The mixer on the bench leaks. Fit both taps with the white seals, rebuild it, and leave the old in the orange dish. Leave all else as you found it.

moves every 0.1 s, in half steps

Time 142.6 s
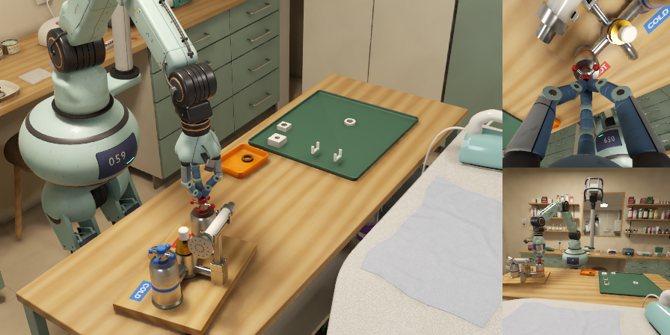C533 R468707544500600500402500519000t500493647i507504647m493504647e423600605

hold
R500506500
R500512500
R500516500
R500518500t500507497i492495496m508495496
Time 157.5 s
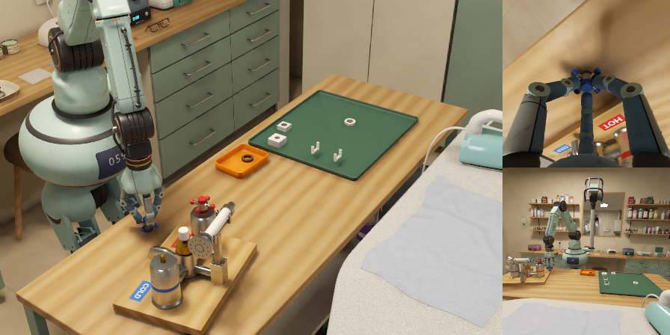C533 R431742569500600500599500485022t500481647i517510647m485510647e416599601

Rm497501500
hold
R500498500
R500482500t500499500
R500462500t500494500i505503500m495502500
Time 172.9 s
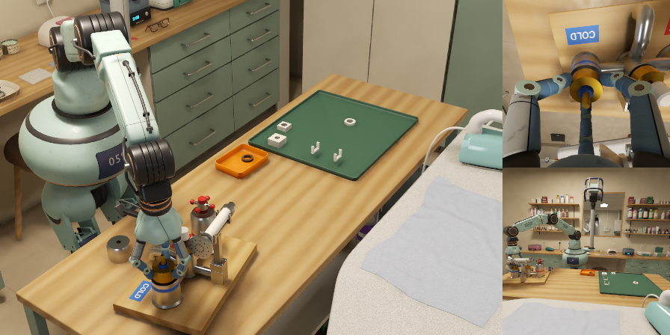C533 R450725503500600501585500553043t500470646i525515647m475514646e419631578

R500500500500516500500t500497500i503502500m497502500
R500500500500536500500t500495500i504502500m496502500
R500500500500566500500
R500500500500594500500t500498500i504502500m497502500
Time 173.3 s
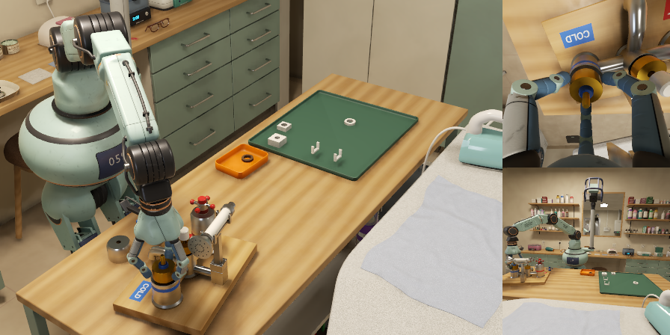C533 R450725503500600501596500529051t500465646i529517647m471516647e419631578

R500500500500608500500i502501500
R500500500500610500500t500505500i495496499m505498500
R500500500500608500500i495496499m505498500
R500500500500596500500
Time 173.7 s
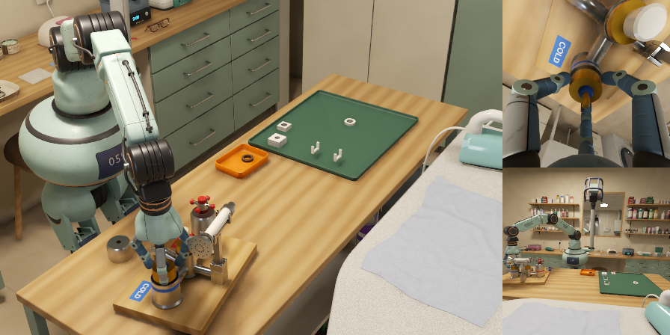C533 R450725503500600500587500450047t500468646i527516647m473516647e418631578

R500500500500546500500i496497500m505497500
R500500500500488500500t500499500i496498500m500499500
R500500500500438500500t500503499i497499499m504497498
R500500500500404500500t500508498i492495497m509495496
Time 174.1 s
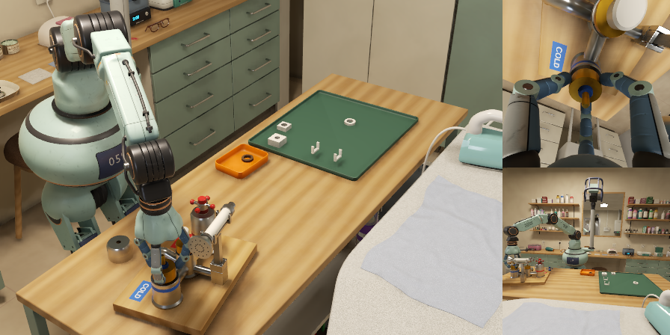C533 R450725503500600500587500450045t500468647i525515647m474514647e418631578

R498500500500392500500t500512496i488491494m515493494
R498500500500392500500t500512496i488490494
R500500500500390500500
R500498500500398500500t500508498i491492496m510494496
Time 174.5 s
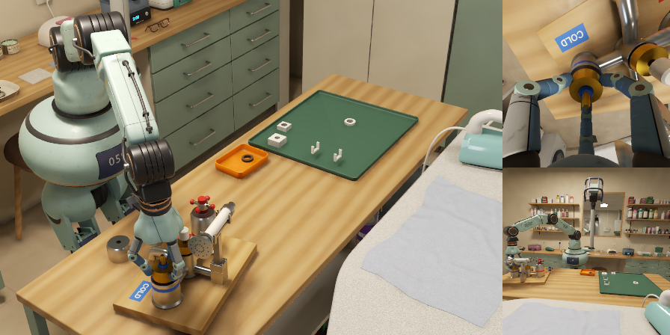C533 R450725503500600501596500529042t500470646i525515646m476514646e419631578

R500498500500438500500t500502499i497497499m503498499
R500500500500484500500t500499500i501501500m499500500
R500500500498516500500t500497500i503502500m497502500
R498500498500536500500t500496500i504502500m496502500
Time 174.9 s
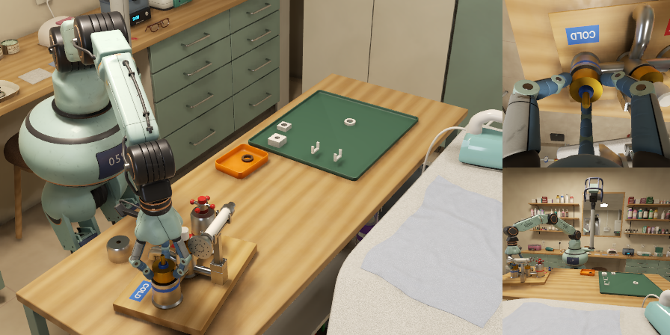C533 R450725503500600500586500552045t500469646i526516646m474515646e419631578

R500500500500566500500
R500500500500594500500m497502500
R500498500500606500500i502501500m498501500
R500500500500610500500t500504500i496497500m504498500
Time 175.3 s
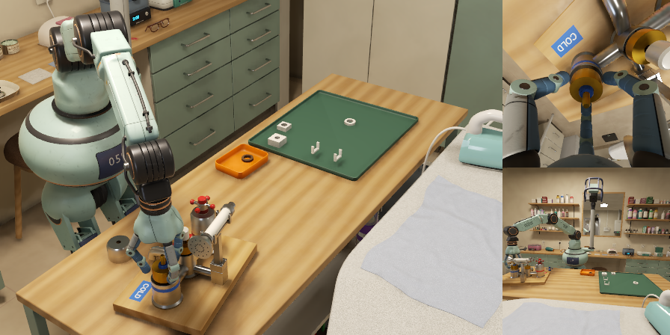C533 R450725503500600500599500488053t500465646i529518646m470517646e418631578

R500500500500606500500i496497500m504498500
R500500500500594500500m504498500
R500500500500546500500t500504500i496497500m504498500
R500502500500486500500t500499500i500499500m504497500
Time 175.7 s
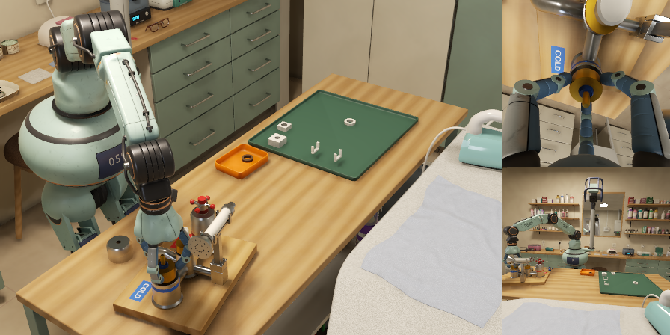C533 R450725503500600500574500433045t500469646i526515647m474516647e418630578

R500500500500438500500t500501499i497499499m502498499
R500500500500406500500t500506498i492495497m507496497
R500500500500392500500t500510497i487492495m513494495
R500500500500390500500t500511497i486491494m514493494
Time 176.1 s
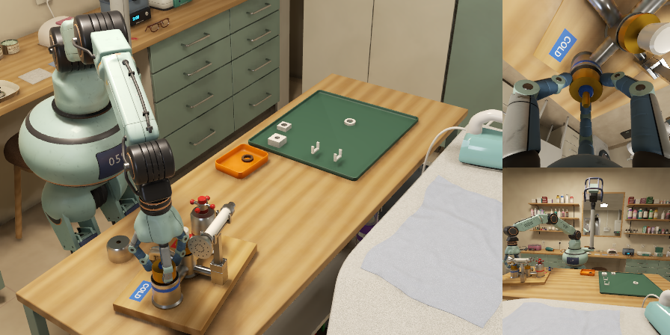C533 R450725503500600500599500489043t500470646i525516646m475513646e418631578

R500500500500392500500
R500500500500396500500t500507498i490493496m510495496
R500498500500438500500t500502499i497497499m503498499
R498498500500484500500t500499500i501500500m499501500
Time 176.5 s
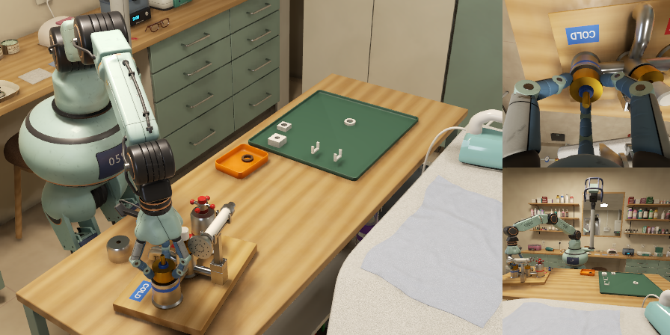C533 R450725503500600500585500553043t500470646i525516646m475513646e419631578

R498500500500514500500t500496500i503502500m497502500
R500500500500536500500t500496500i504502500m497502500
R500500500500568500500
R500500500500594500500t500499500m497501500
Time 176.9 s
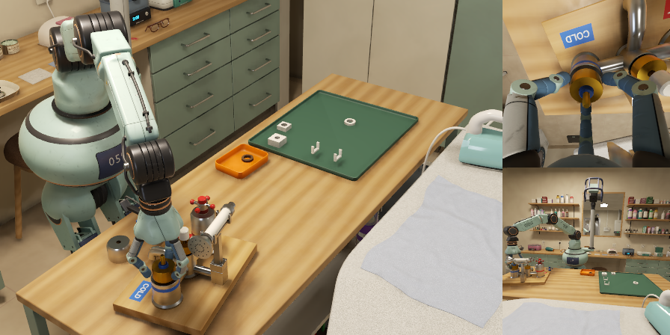C533 R450725503500600500596500528051t500466646i529518647m472516646e418631578

R500500500500606500500i502500500m498502500
R500500500500608500500t500503500i496497500m504499500
R500500500500606500500t500503501i496497500m504499501
R500500500500594500500t500503501i496497500
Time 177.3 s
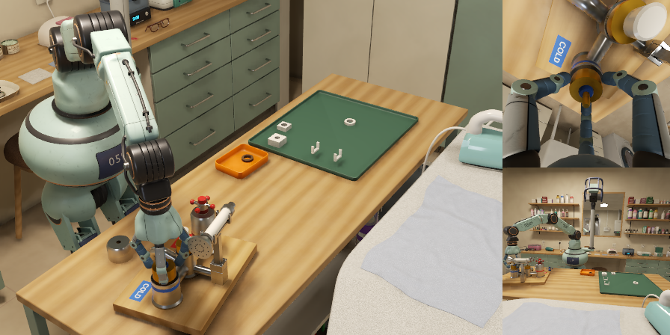C533 R450725503500600500586500450048t500468646i527516647m473516646e418630578

R500500500500544500500t500504500i496497500m504498500
R500500500500488500500t500505500i496497500m505497500
R500500500500438500500t500501499i499499499m502499499
R500500500500404500500t500505498i494496497m507496497
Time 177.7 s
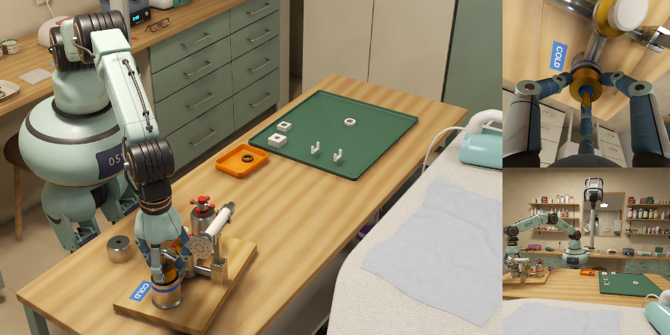C533 R450724503500600500582500443044t500469647i526515647m474515647e418630578

R500500500500394500500t500509497i489493495m512493495
R500500500500392500500t500512496i486491494m515492494
R500500500500390500500
R500500500500398500500
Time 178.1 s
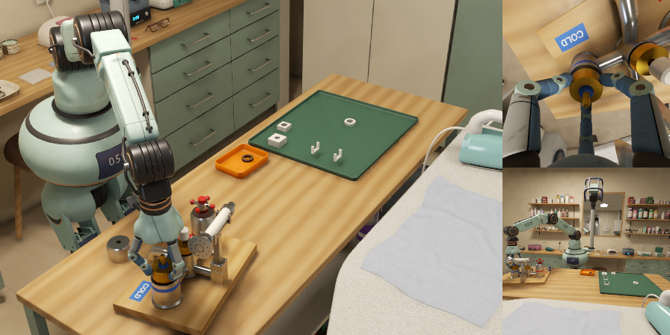C533 R450725503500600500596500529042t500470646i525515646m476514646e418631578

R500498500500436500500
R500498500500476500500i487490495
hold
hold
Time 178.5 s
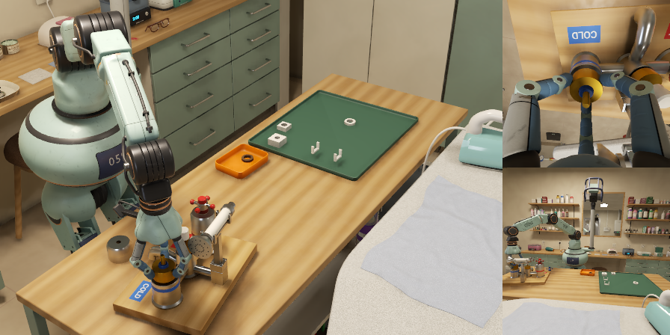C533 R450725503500600500583500555042t500470646i525515646m476514646e419631578

R498500500500502500500t500508498i490493496m511495496
R498500500500506500500t500503499i496498499m504498499
R498500500500518500500t500499500i501501500m499500500
R500500500500536500500t500497500i503502500m497501500
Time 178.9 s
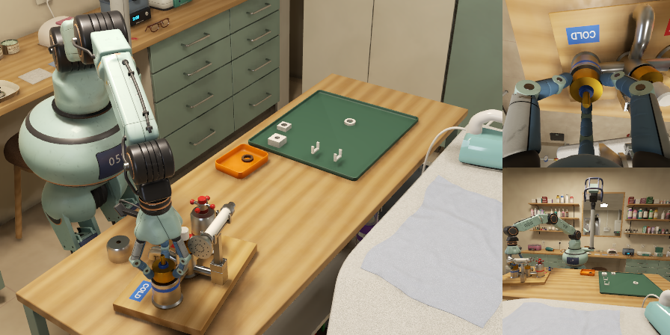C533 R450725503500600500585500552043t500470646i526515646m475515647e418630578

R500502500500568500500t500495500i504502500m496502500
R500502500500594500500
R500500500500606500500t500498500
R500498500500610500500t500505500i496497500m505497500
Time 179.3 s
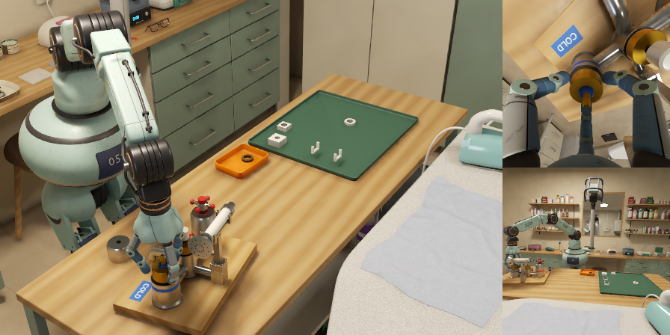C533 R450725503500600500599500488052t500465646i530517647m471517647e418630578

R500500500502608500500t500505500i496497500m505497500
R500500500502594500500
R500502500500546500500t500499500i496498500m500499500
R500500500500488500500t500503499i496498499m505497498
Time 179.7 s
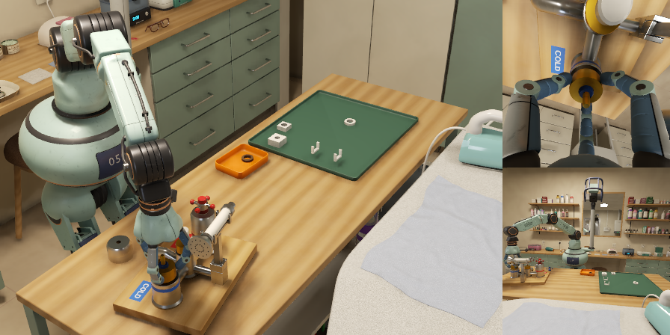C533 R450725503500600500574500433045t500468647i527515647m474515647e418631578

R500500500500438500500t500508498i491495497m510494496
R500500500500406500500t500512496i487492494m516491493
R500498500500392500500i486491494
R500498500500388500500
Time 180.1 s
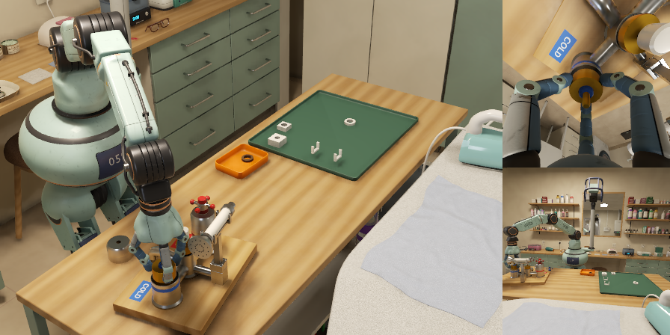C533 R450725503500600501599500489042t500470646i525515646m475514646e418631578

R500498500498390500500
R500498500498398498500t500507498i490493496m511494496
R500498500500440500500t500502499i497498499m504498499
R498498500500482500500t500499500i501501500m499501500
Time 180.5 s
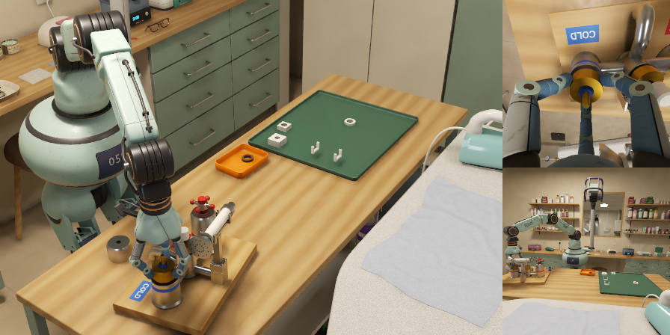C533 R450725503500600500585500553043t500470646i525516646m475514647e419631578

R500500500500514500500t500497500i503502500m497502500
R500500500500536500500t500496500i504502500m496502500
R500500500500568500500
R500500500500596500500m497502500
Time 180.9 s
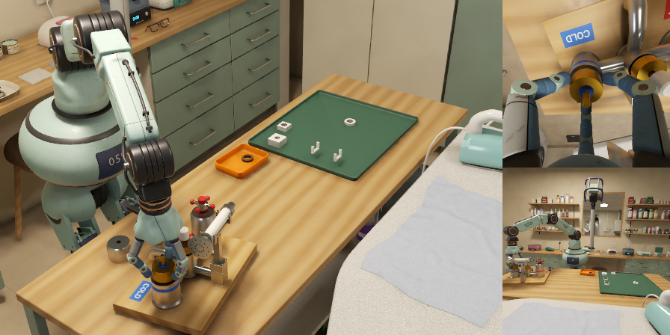C533 R450725503500600500596500528051t500466646i529518647m472516647e418630578

R500500500500608500500i502500500
R500500500502610500500t500504500i496497500m505498500
R500500500502606500500i496497500m505497500
R498502500500594500500
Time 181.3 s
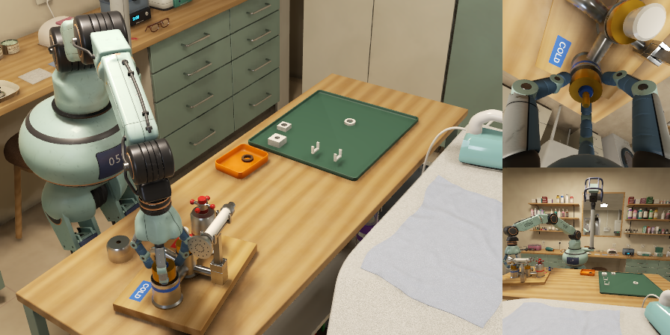C533 R450725503500600500587500450047t500468646i527516647m473516647e418631578

R500500500500546500500t500504501i496497500m505497500
R500500500500488500500t500501500i499499499m502499499
R500500500500438500500t500504499i494496498m507496497
R500500500500406500500t500509497i489493496m512493495
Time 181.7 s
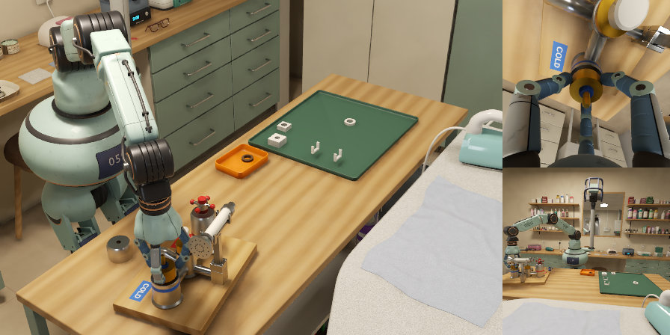C533 R450725503500600500587500450044t500469647i526516646m474514647e418631578

R500500500500392500500t500511496i486491495m515492494
R500498500500392500500
R500498500500390500500
R500498500500400500500t500507497i491493496m511495496
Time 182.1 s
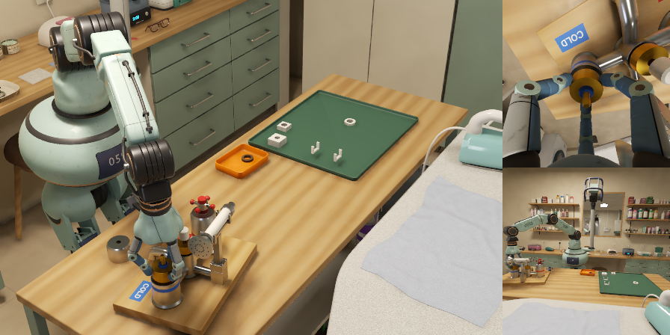C533 R450725503500600501598500519042t500470646i525515646m475514646e419631578

R500498500498436500500t500502499i497498499m504498499
R500498500498482500500t500499500i501500500m499501500
R498498500500516500500t500497500i503502500m497502500
R498500500500536500500t500495500i504502500m496502500
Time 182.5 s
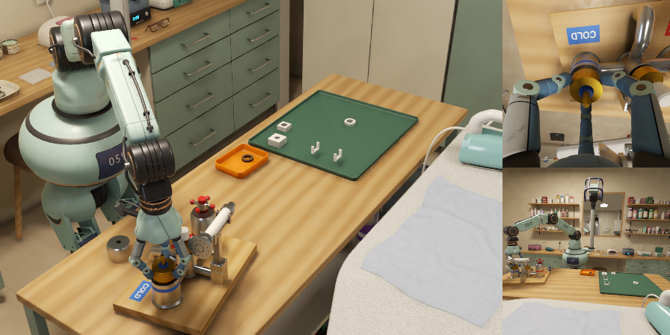C533 R450724503500600500587500550046t500469646i527516647m474515647e419631578

R500500500500568500500t500496500
R500500500500594500500t500498500
R500502500500606500500m498501500
R500500500500608500500t500504500i496497500m505498500
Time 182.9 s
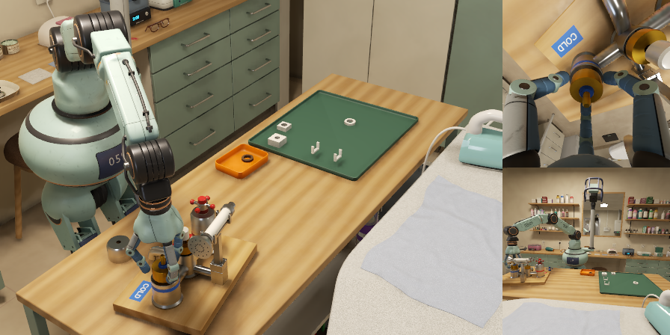C533 R450725503500600500599500488053t500465646i530518647m471516647e418630578

R500500500500606500500m505498500
R500500500500596500500t500504500
R500500500500546500500t500504500i496497500m505497500
R500500500500486500500t500501500i499499499m502498499
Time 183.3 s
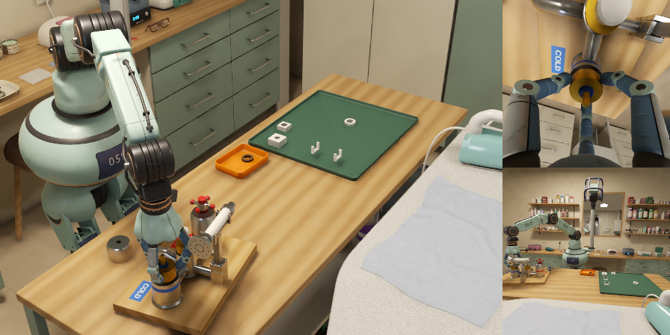C533 R450724503500600500574500433045t500469646i527515647m474515647e419630578

R500500500500438500500t500504499i493497498m507495497
R500500500500406500500t500508497i489493495m512493494
R500500500500392500500t500511496i486491494m515493493
R500500500500390500500m515494495
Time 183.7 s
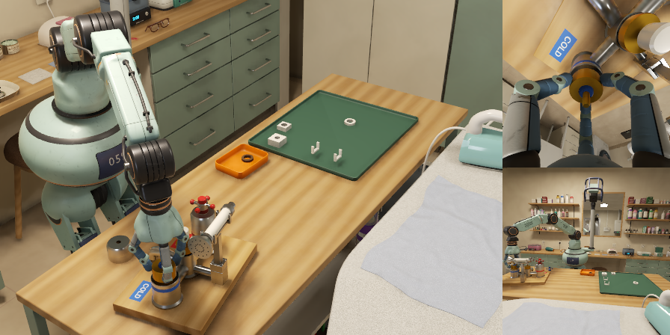C533 R450725503500600500599500488042t500470646i525516646m475513646e419631578

R500498500500390500500m514494495
R498498500500398500500t500507498i490493497m511495497
R498498500500438500500t500502499i497498499m504498499
R500498500500484500500t500499500i501500500m499500500
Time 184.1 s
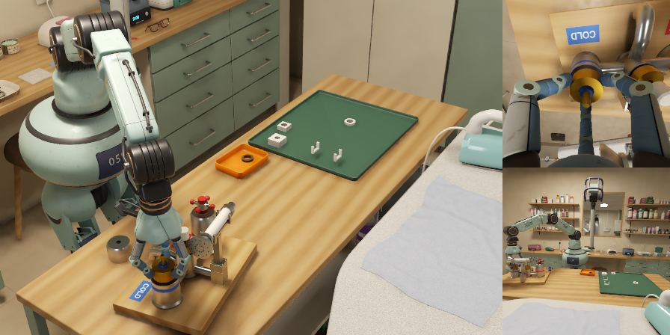C533 R450725503500600500585500553043t500470646i525516646m475514647e418631578

R500500500500514500500t500496500i503501500m498501500
R500500500500536500500t500496500i503501500m497502499
R500500500500568500500
R500500500500594500500t500499500
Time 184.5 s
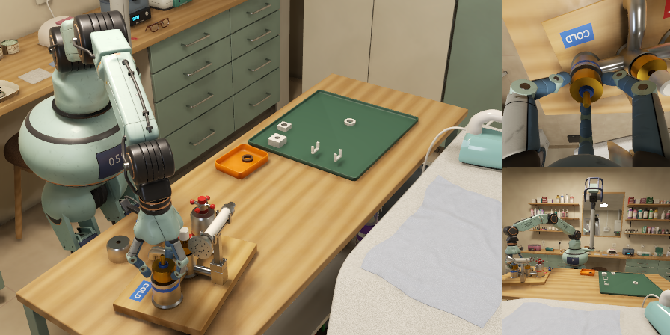C533 R450724503500600500596500527050t500466646i528517646m472515646e418631578

R500500500500604500500i502501500m497502500
R500500500500610500500t500503501i496497500m503499501
R500500500500608500500i496497500
R500500500502594500500t500504500
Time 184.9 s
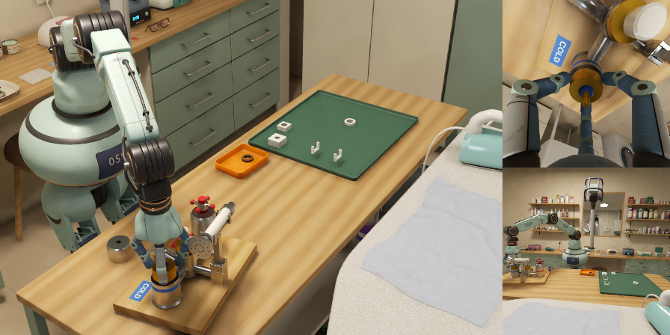C533 R450724503500600500591500459049t500467646i528517647m472516646e419630578

R500500500502546500500t500505500i500499500m504498500
R500500500500488500500t500502500i499499500m502499500
R500500500500438500500t500505499i493496498m507495498
R500500500500404500500t500509497i487493495m512493495
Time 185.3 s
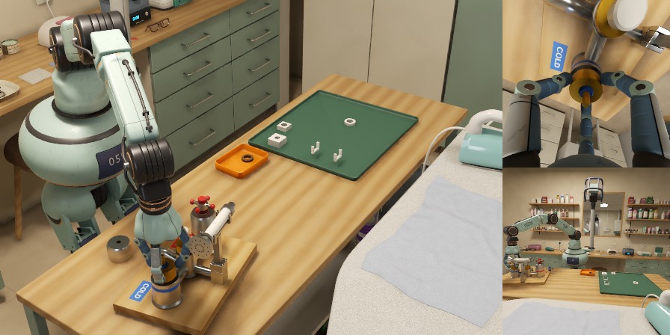C533 R450724503500600500587500450045t500469647i526515647m474515647e418631578

R500500500500392500500t500511496i485492494m515492493
R500500500500392498500
R500500500500390498500
R500498498498398500500
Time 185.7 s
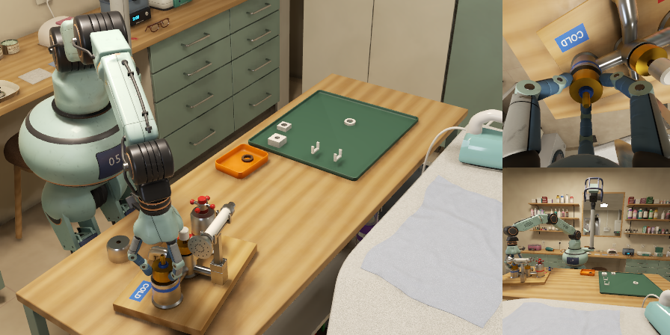C533 R450725503500600501595499530042t500470646i525515646m475514646e418631578

R500498498498438500500
R500500500500478500500
hold
hold
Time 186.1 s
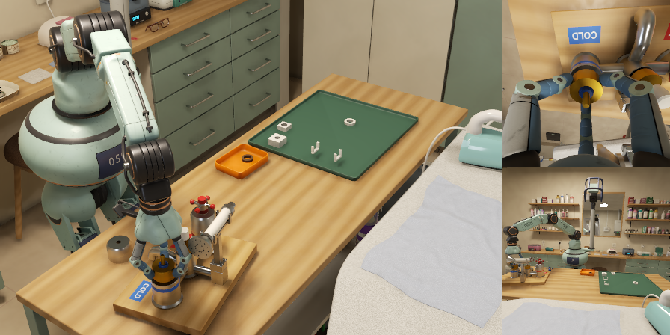C533 R450725503500600500583500556042t500470646i525515646m475514646e418631578

hold
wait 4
R500500498500502500500t500505499i493496498m507496498
R500500498500506500500t500501500i499500500m501500500
R500500498500518500500t500498500i502501500m498501500
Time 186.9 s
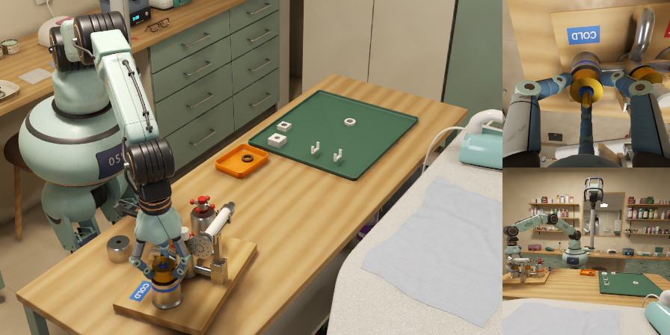C533 R450724503500600500585500552044t500470647i526515647m474516647e418631578

R502502500500536500500t500496500i503502500m496502500
R502502500500568500500t500495500i503502500
R500500500500594500500m497501500
R500500500500604500500m498501500
